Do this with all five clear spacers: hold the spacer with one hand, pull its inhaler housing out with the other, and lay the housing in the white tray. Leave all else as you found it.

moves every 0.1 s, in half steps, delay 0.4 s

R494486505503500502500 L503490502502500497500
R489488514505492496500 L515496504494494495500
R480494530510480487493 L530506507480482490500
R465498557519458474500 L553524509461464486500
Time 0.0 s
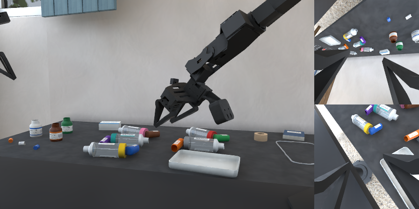C507 R506533409450578538559498581066 L401506434554573543438500578066

R455498584527438460497 L576538512444446481500
R449500599531420451500 L595550513434430481500
R446500602532410447496 L604556515430418480500
R448500601531404445500 L608560516432412482500
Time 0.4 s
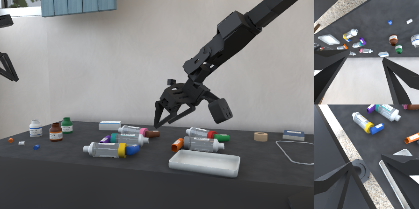C507 R505534410452580536553494585059 L402508434552575540433507574066

R449498599528402446496 L608562516436408482500
R452496599527402447500 L610564517440404483500
R452496599525400449496 L612562516444400481500
R451502596524400451500 L614560517447398481500
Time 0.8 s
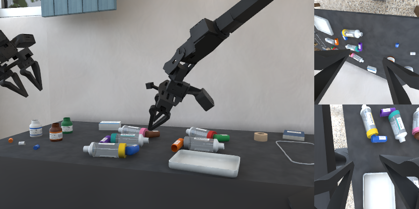C507 R497537423461587529504470595052 L415518436545584530412536531066

R449510589520400453500 L616560519451396479500
R455520571515408456500 L614562517454394478500
R466528549509420462500 L610566517456392479500
R474522528504440471500 L595566513460400480500
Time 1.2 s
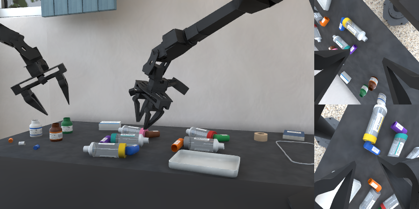C507 R490540437475594522442467574044 L431531438537590522417542464066

R480508513503462482500 L575562513466414485500
R482492507 L552546511477436488500
L534524508487462490500
L524504505495482494500
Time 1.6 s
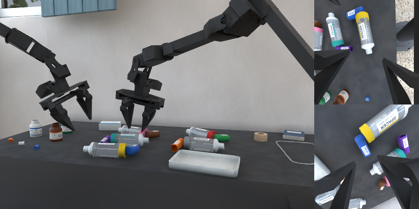C507 R485547448490598518407484533044 L447543441533593518462530413066

hold
hold
hold
R489482504 L516488502
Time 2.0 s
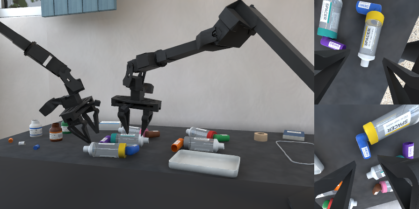C507 R484550448494599516403491523044 L453552442530594516496518402066

R493508510502496504500 L523506502
R496538515501496506500 L532526501502498494500
R498564519 L539542504
R502570521499498504500 L542548507
R503550520500500503500 L537536507
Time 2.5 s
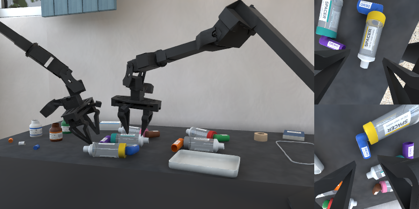C507 R484550448494599516403491523044 L453553442530594516498518402066

R501526516 L527518507502500494500
hold
hold
hold
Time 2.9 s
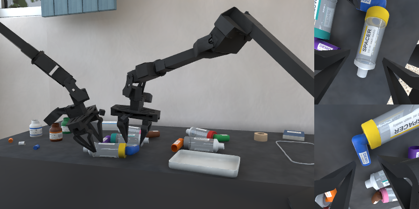C507 R483559450493599515403489521044 L456560443530594516499517402066

R497482510505500504460 L516486502502500494460
R497482510505500504460 L515486504502500494460
R497482510505500504465 L515486504501500496460
L515486504501500496490
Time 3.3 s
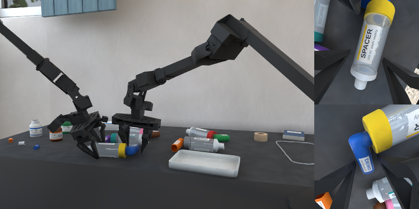C507 R484564450493599514403490521044 L457564443530594516499518402066

R498478509 L516482502501500496490
R505452504 L523460499502500494490
R516422499505500506500 L531434495
R531394495506500505500 L537406490
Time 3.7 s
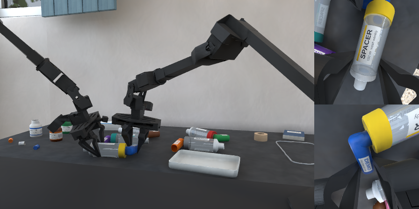C507 R483564451493599515403490521022 L458564443531594516499517402042

R543374499506502505500 L539386491506500492500
R553376512 L530390493505500494500
R561392525508504506500 L522404494504502498500
R566414539510508510500 L508426496
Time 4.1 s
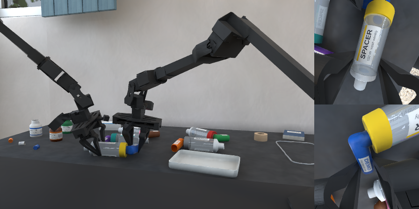C507 R485563449493599514403490521022 L459562442529594515499517401042

R571434552509510512500 L500444497502502501500
R567450557507510500500 L494456498502502501500
R566460559505510486500 L494460498
R563458559505508476500 L494460498
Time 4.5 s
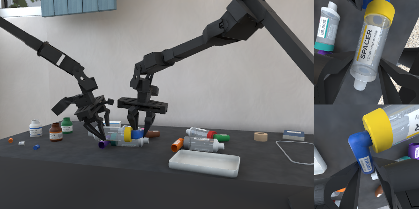C507 R489550447491599514403489520022 L463550440530594516498517402042

R560460560505508476500 L492464497
R554456555509510494500 L500464493501504498500
R529450534509508514500 L506460495
R508452519510504520500 L510460497
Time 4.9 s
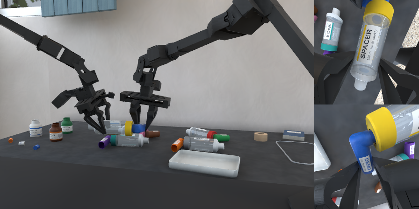C507 R490546447491599514403489519022 L463546440529594516498518402042

hold
R503450510509502512500
hold
R500458507
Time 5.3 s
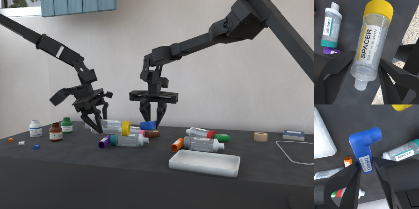C507 R499545453498599515403494524022 L460545439525596515497516401042

R504458505508502506500 L513468502
R529464494508516506500 L506492509503500492500
R560468480508534503500 L497524518
R599474461510554500500 L487558525502498491500
R629478447511566498500 L482584531502496491500
